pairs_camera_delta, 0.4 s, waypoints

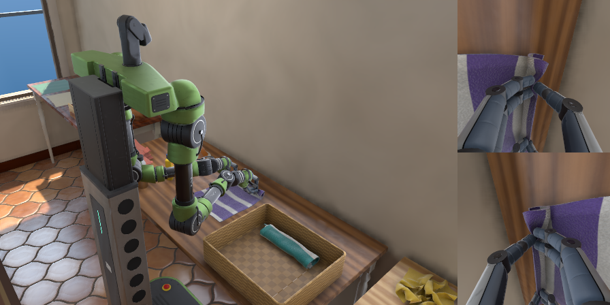R 133 177 1905, 49 47 73, -59 80 -12, 0, tips 0 -5 146, 12 8 148, -12 7 147. L 29 120 2011, 48 47 74, 58 -80 13, 0, tips 0 8 146, 12 -7 146, -12 -6 147. Base. Camera 1920, 1 -88 -48

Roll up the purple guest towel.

R: position x=-22 y=+16 z=-13 rotation rx=+9.0 ry=+4.6 rz=-9.1 thumb thumb_x=+0 thumb_y=+26 thumb_z=-16 index index_x=+0 index_y=-23 index_z=-11 middle middle_x=+0 middle_y=-19 middle_z=-10 | L: position x=-22 y=+17 z=-13 rotation rx=+8.6 ry=+5.4 rz=-8.7 thumb thumb_x=+0 thumb_y=-27 thumb_z=-16 index index_x=+0 index_y=+20 index_z=-10 middle middle_x=+0 middle_y=+19 middle_z=-10 | base forward=+0 left=+0 turn_left=+0.0
